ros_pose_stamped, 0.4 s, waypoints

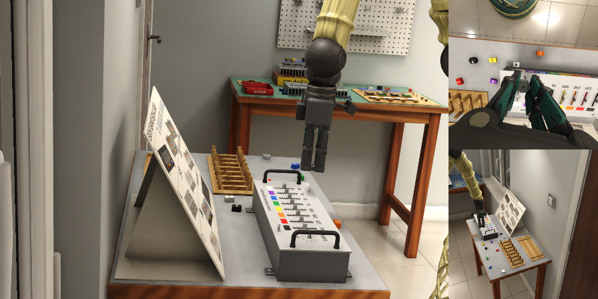R 516 -438 128, 0 0 -100, 91 41 0, 20. Camera 1751 53 517, -83 -48 -28, -52 85 7
pose: {position: {x: 0.5159, y: -0.4378, z: 0.1282}, orientation: {x: 0.542, y: 0.841, z: 0.000, w: 0.001}}
gripper: {position: 0.0199}

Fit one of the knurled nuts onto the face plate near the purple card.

pose: {position: {x: 0.5245, y: -0.4334, z: 0.1077}, orientation: {x: 0.527, y: 0.850, z: 0.006, w: 0.001}}
gripper: {position: 0.0000}
